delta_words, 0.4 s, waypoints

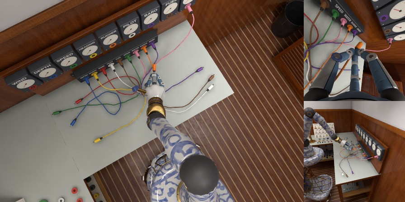R 5 993 293, -4 50 86, 85 -44 30, 0, tips 0 -6 149, 4 4 148, -7 5 149. Base. Camera 2018, 0 98 18, 100 0 0

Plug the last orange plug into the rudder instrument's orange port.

R left 91 up 41 away 26 tipaway 2 ccw 16 open 9t500515491i484489488m519487487 B500500500
